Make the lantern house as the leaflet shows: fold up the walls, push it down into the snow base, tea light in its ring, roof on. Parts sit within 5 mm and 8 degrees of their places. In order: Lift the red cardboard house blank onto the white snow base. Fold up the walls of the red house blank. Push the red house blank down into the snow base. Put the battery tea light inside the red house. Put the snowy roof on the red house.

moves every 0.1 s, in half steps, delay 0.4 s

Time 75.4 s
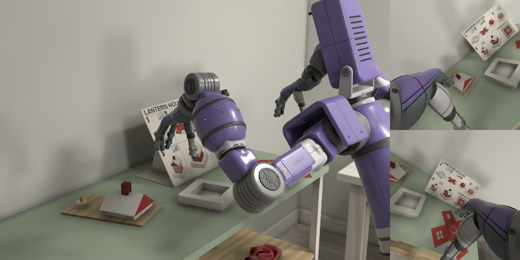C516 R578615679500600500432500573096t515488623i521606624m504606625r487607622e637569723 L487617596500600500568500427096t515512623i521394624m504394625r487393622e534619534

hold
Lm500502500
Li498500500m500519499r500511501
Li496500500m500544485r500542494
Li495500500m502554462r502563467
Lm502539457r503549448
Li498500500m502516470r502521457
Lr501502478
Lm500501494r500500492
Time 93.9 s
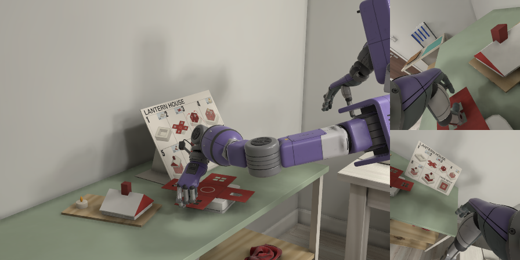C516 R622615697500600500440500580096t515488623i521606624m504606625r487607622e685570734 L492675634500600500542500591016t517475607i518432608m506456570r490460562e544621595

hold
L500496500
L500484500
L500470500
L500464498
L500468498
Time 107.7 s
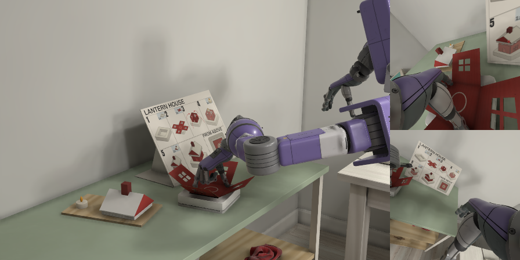C516 R622615697500600500440500580096t515488623i521606624m504606625r487607622e685570734 L511671664500600500594500534073t514513623i515395624m506456574r490460566e544621598

L500504500
Lt501499501
hold
L500502500
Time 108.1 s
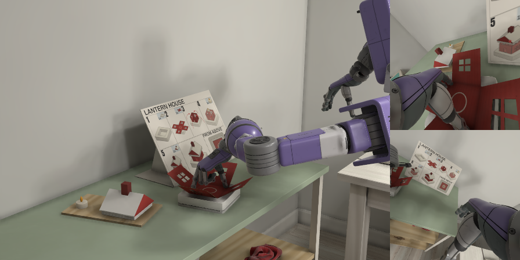C516 R622615697500600500440500580096t515488623i521606624m504606625r487607622e685570734 L509672664500600501594500534072t515513623i515394624m506456574r490460566e544621597

hold
hold
hold
hold
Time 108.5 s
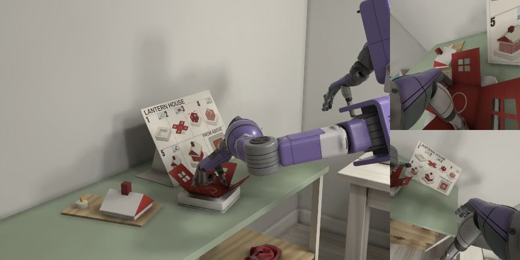C516 R622615697500600500440500580096t515488623i521606624m504606625r487607622e685570734 L509672664500600500594500534072t515513623i515394624m506456574r490460566e544621597

Li500501500
Li500502500
hold
Li500503501
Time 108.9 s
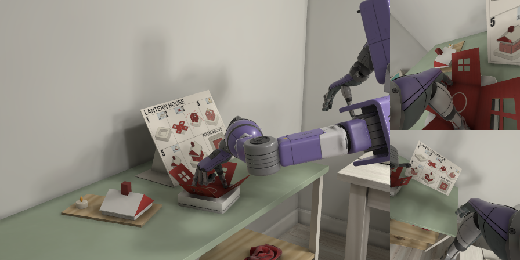C516 R622615697500600500440500580096t515488623i521606624m504606625r487607622e685570734 L509672664500600500594500534072t515512623i515394624m506456574r490460566e544621597

Li500505501
Li500506502
Li500507502
L502504500497500504500i500508502
L504508503497500508500i501508502
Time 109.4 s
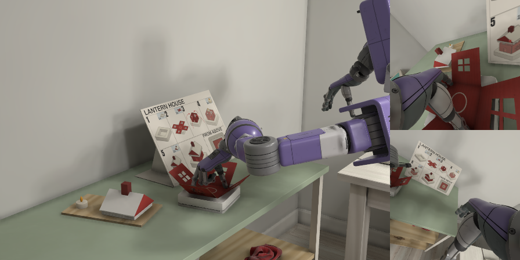C516 R622615697500600500440500580096t515488623i521606624m504606625r487607622e685570734 L509672664500600500594500534072t515513623i515395623m506456574r490460566e544621597

L506514503496500510500t500498501i501507502
L506520501496500510500i501505502
L504526501494500509500i500502501
L504532501494502509500i499492498
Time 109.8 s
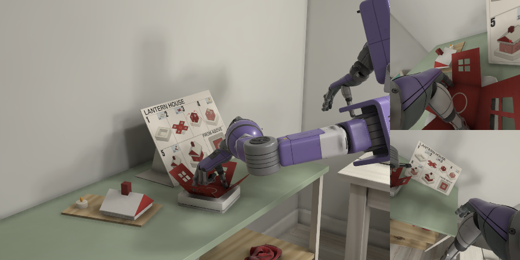C516 R622615697500600500440500580096t515488623i521606624m504606625r487607622e685570734 L509672664498600499594502534069t516513623i515401625m506456574r490460566e544622597

L504536499i499489497
L502536498495500503500i500489497
L498522500498500500500i501493498
L498510500500500498500
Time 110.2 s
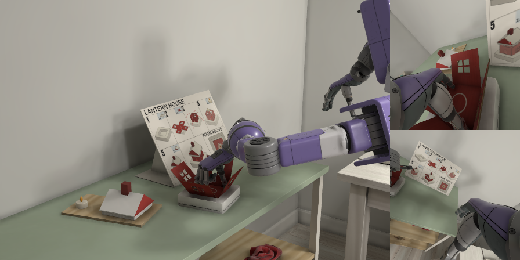C516 R622615696500600500440500580096t515488623i521606624m504606625r487607622e685570734 L509672664493600499594507534067t514513623i516405627m506456574r490460566e544622598

L500504498501500496500
L498504500501500492500t500501500
L498502500503500492500
L498500500t500502499
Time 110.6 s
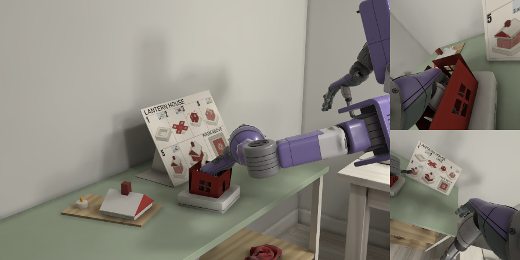C516 R622615697500600500440500580096t515488623i521606624m504606625r487607622e685570734 L510677664492600497594508533070t516510624i515395624m506456574r490460566e544624599

hold
Lt500503499
Lt500504499
L500502500
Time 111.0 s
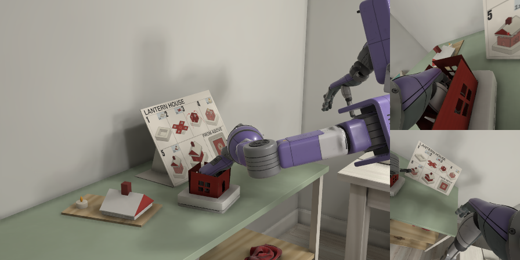C516 R622615697500600500440500580096t515488623i521606624m504606625r487607622e685570734 L510678664497600499594503533070t515510624i516394624m506456574r490460566e544624598

L500508500500500498500i499497499
L500512500501500496500t499504499
L500514500501500494500
L500514498t500504499
L500512498t500505498
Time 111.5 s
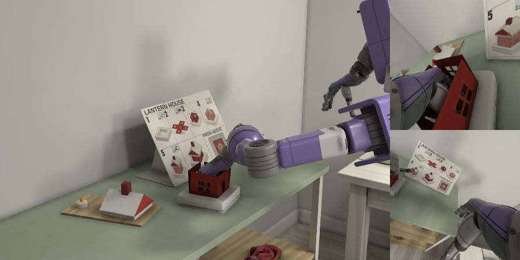C516 R622615697500600500440500580096t515488623i521606624m504606625r487607622e685570734 L510678664497600499594503533070t515511624i516394624m506456574r490460566e544624598

hold
Lt501505498
hold
Li501497499
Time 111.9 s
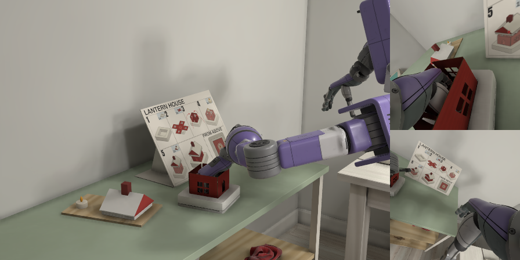C516 R622615697500600500440500580096t515488623i521606624m504606625r487607622e685570734 L510679664500600500594500533071t515511623i515394624m506456574r490460566e544624598

L502508498t501495501i501505501
L502482498t500487502i500512502
L500450500t500482502i500517502
L500416500t500485501i500515501e496470497
L500396500i500506500e494460501
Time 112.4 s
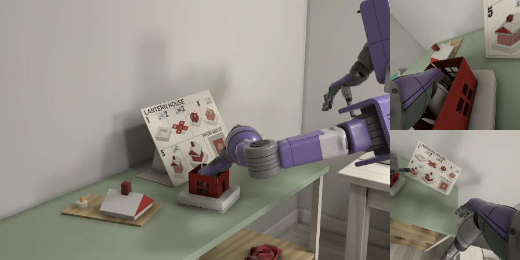C516 R622615697500600500440500580096t515488623i521606624m504606625r487607622e685570734 L510679664500600500594500533071t515512623i515395624m506456574r490460566e544624598

L500386500t501487500i501512500m500500499r500499499
L500392500t500497500i500500499m500500501r500500501
L500406500t500497500i500502500m500500501r500500501
L500428500t499503500i499498500
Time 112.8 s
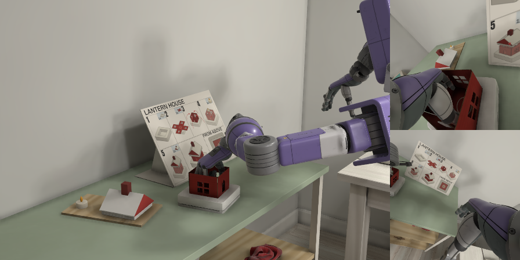C516 R622615697500600500440500580096t515488623i521606624m504606625r487607622e685569734 L510667664500600500594500533045t515494625i515413626m506456574r490460566e544621597

L500460500
Lt500501500
hold
hold
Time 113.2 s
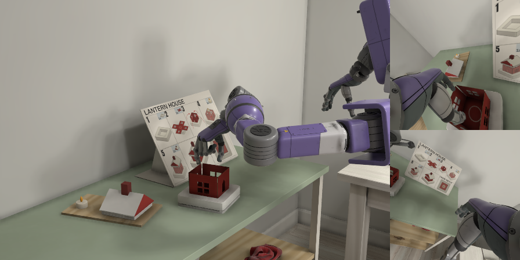C516 R622615697500600500440500580096t515488623i521606624m504606625r487607622e685570734 L510645664500600500594500533037t515488625i515416625m506456575r490460566e543614599

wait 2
B500502500
B500506499
L500500500 B500511497
B500515496
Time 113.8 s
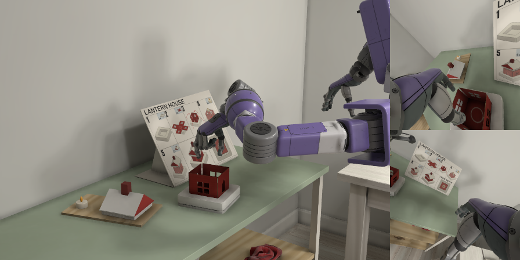C516 R622615697500600500440500580096t515488623i521606624m504606625r487607622e685570734 L510642664500600500594500533038t515490625i515416626m506456575r490460566e542613600

B500519495
B500523494
B500527492
B501530492
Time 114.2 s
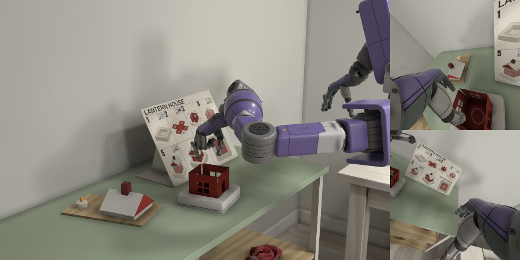C516 R621615696500600500441500580096t515488623i521606624m504606625r487607622e684570733 L508642663500600500594500533038t515490625i515416626m506456575r490460566e541613599

B501532492
B500535491
B500537490
B500538490
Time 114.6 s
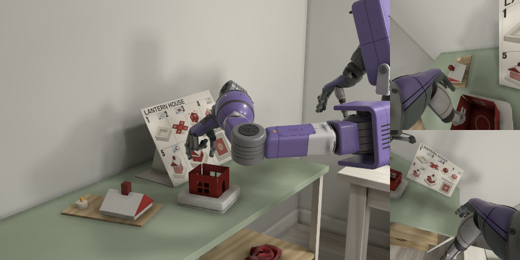C516 R614615691500600500442500581096t515488623i521606624m504606625r487607622e679570727 L501642661500600500595500531038t515490625i515416626m506456575r490460566e533613596

B501539490
B501539489
B500539489
B500537490
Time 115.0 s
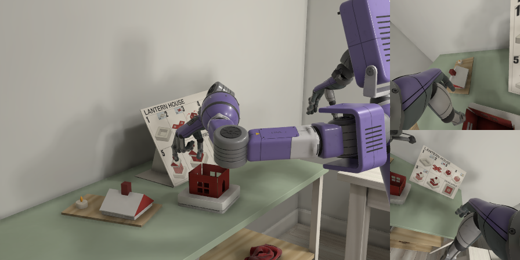C516 R604615684500600500444500583096t515488623i521606624m504606625r487607622e670570719 L491642657500600500596500529038t515490625i515416626m506456575r490460566e520613591

B500536491
B500535491
B500532491
B501528492
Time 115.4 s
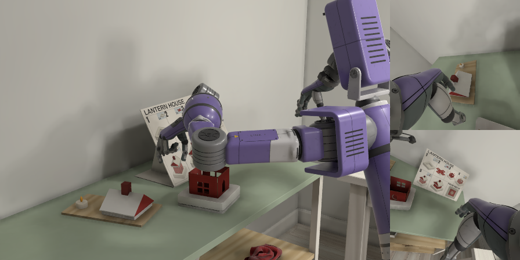C516 R593615676500600500447500585096t515488623i521606624m504606625r487607622e659570709 L478642653500600500597500526038t515490625i515416626m506456575r490460566e506613586

B501525493
B500522494
B500518496
B500513497
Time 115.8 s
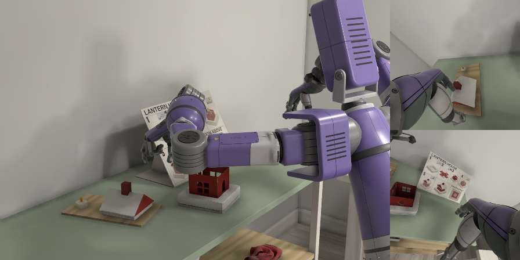C516 R582615669500600500449500586096t515488623i521606624m504606625r487607622e650570700 L467642649500600500597500523038t515490625i515416626m506456575r490460566e493613582

B500509498
hold
hold
hold
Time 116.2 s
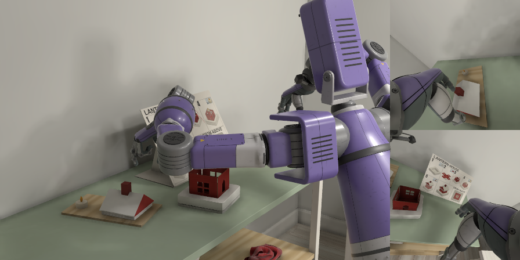C516 R575615665500600500451500587096t515488623i521606624m504606625r487607622e643570695 L460642647500600500598500522038t515490625i515416626m506456575r490460566e485613579

hold
hold
L473504502500508502500
L447508503498518502500
